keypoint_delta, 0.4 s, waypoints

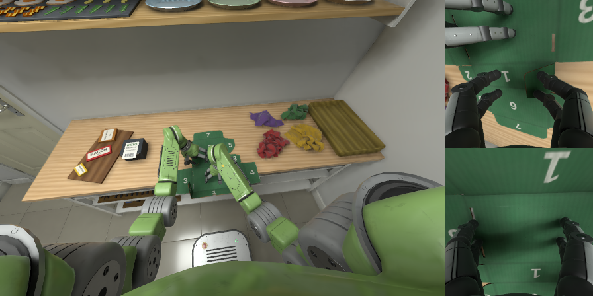R -18 785 340, 0 100 1, -99 0 -13, 126, tips 18 -74 146, 18 75 146, -18 75 146, -18 -74 146. L -128 737 429, 35 93 7, -94 35 4, 58, tips 18 36 146, 18 -37 147, -18 -37 146, -18 35 147. Base. Camera 1659, 0 82 57, 100 0 0

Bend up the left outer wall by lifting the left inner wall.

R501513499493499499509500501t499506503i500494502m500494503r500507503 L410477474563477499454516505t500480494i500526490m500526490r500475490 B500500500
